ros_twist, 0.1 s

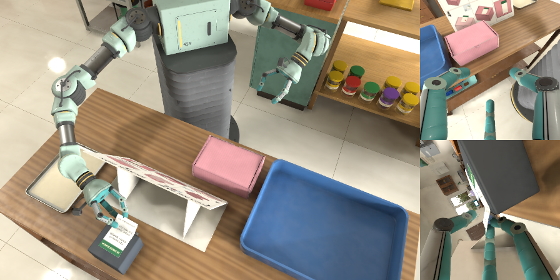R 699 -440 88, 82 48 -31, -57 59 -57, 20, tips 0 -37 149, 8 4 147, -8 4 147. L 431 185 168, 27 -73 -63, -77 -56 30, 81, tips 0 48 147, 42 -24 147, -42 -24 147. Base. Camera 1148 -295 1060, -54 18 -82, 31 95 0

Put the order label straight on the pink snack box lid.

right_twist: {linear: {x: 0.000, y: 0.000, z: 0.000}, angular: {x: 0.00, y: 0.00, z: 0.00}}
right_gripper: {position: 0.017}
right_thumb: {thumb_x: 0.000, thumb_y: 0.011, thumb_z: 0.003}
right_index: {index_x: 0.000, index_y: 0.000, index_z: 0.000}
right_middle: {middle_x: 0.000, middle_y: 0.000, middle_z: 0.000}
left_twist: {linear: {x: 0.000, y: 0.000, z: 0.000}, angular: {x: 0.00, y: 0.00, z: 0.00}}
left_gripper: {position: 0.081}
left_thumb: {thumb_x: 0.000, thumb_y: 0.000, thumb_z: 0.000}
left_index: {index_x: 0.000, index_y: 0.000, index_z: 0.000}
left_middle: {middle_x: 0.000, middle_y: 0.000, middle_z: 0.000}
cmd_vel: {linear: {x: 0.000, y: 0.000}, angular: {z: 0.00}}
